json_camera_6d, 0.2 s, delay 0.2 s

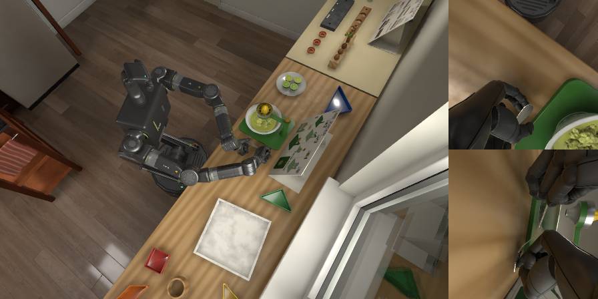R 261 38 1460, 81 17 56, -12 -89 44, 0, tips 21 44 80, 17 48 125, 6 43 75, -10 40 67, -22 39 60. L 139 -44 1465, 76 -34 55, 28 -60 -75, 26, tips 15 -26 125, 24 -67 126, 6 -67 125, -10 -40 66, -21 -39 59. Base. Camera 1387, -8 -39 -92
{"right": {"position": [0.261, 0.038, 1.460], "rotation": [-0.579, 0.417, 0.701, -0.116, -0.893, 0.436], "gripper": 0.000, "thumb": [0.021, 0.044, 0.080], "index": [0.017, 0.048, 0.125], "middle": [0.006, 0.043, 0.075], "ring": [-0.010, 0.040, 0.067], "little": [-0.022, 0.039, 0.060]}, "left": {"position": [0.139, -0.044, 1.465], "rotation": [-0.587, -0.725, 0.361, 0.276, -0.599, -0.752], "gripper": 0.026, "thumb": [0.015, -0.026, 0.125], "index": [0.024, -0.067, 0.126], "middle": [0.006, -0.067, 0.125], "ring": [-0.010, -0.040, 0.066], "little": [-0.021, -0.039, 0.059]}, "base": [0.000, 0.000, 0.000]}

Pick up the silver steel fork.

{"right": {"position": [0.261, 0.039, 1.462], "rotation": [-0.581, 0.416, 0.700, -0.115, -0.893, 0.435], "gripper": 0.000, "thumb": [0.021, 0.044, 0.080], "index": [0.016, 0.051, 0.125], "middle": [0.006, 0.043, 0.075], "ring": [-0.010, 0.040, 0.066], "little": [-0.022, 0.039, 0.060]}, "left": {"position": [0.139, -0.044, 1.465], "rotation": [-0.586, -0.725, 0.362, 0.276, -0.599, -0.752], "gripper": 0.010, "thumb": [0.015, -0.035, 0.125], "index": [0.024, -0.058, 0.126], "middle": [0.006, -0.060, 0.125], "ring": [-0.010, -0.041, 0.065], "little": [-0.022, -0.039, 0.059]}, "base": [0.000, 0.000, 0.000]}
